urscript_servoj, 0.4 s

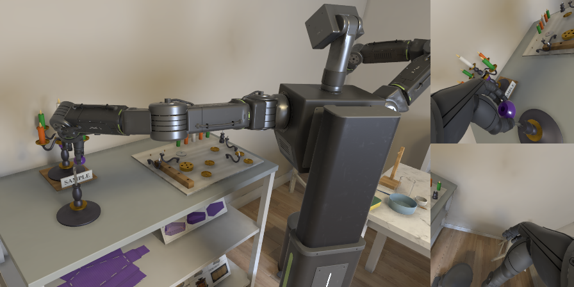R joints -10 128 15 118 99 -46 46, 482 -299 1184, 0 0 -100, 100 0 0, 81, tips 13 -10 103, 18 89 104, 3 90 105, -11 90 102, -24 88 86. L joints 80 117 -94 63 134 -59 -62, 195 746 1027, 1 -1 -100, -100 -10 -1, 30, tips 13 -17 104, 21 -60 105, 5 -59 105, -9 -36 47, -18 -35 43. Torso joints 769. Base. Camera -803 594 1543, 87 -25 -42, -24 -97 9
servoj([-0.1661, 2.2347, 0.2700, 2.0669, 1.7237, -0.8094, 0.7992]) # right
rq_move(0) # right
set_thumb([0.013, -0.010, 0.103]) # right
set_index([0.018, 0.089, 0.104]) # right
set_middle([0.003, 0.090, 0.105]) # right
set_ring([-0.011, 0.090, 0.102]) # right
set_little([-0.024, 0.088, 0.086]) # right
servoj([1.3947, 2.0499, -1.6453, 1.0983, 2.3307, -1.0330, -1.0791]) # left
rq_move(161) # left
set_thumb([0.013, -0.017, 0.104]) # left
set_index([0.021, -0.060, 0.105]) # left
set_middle([0.005, -0.059, 0.105]) # left
set_ring([-0.009, -0.036, 0.047]) # left
set_little([-0.018, -0.035, 0.043]) # left
set_torso([0.769])
set_base([0.000, 0.000, 0.0000])

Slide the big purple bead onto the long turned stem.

servoj([1.4136, 2.0036, -1.6573, 0.9806, 2.3394, -1.0768, -1.1309]) # left
rq_move(207) # left
set_thumb([0.014, -0.032, 0.101]) # left
set_index([0.019, -0.053, 0.103]) # left
set_middle([0.005, -0.051, 0.102]) # left
set_little([-0.018, -0.034, 0.044]) # left
set_base([0.000, 0.000, -0.0001])
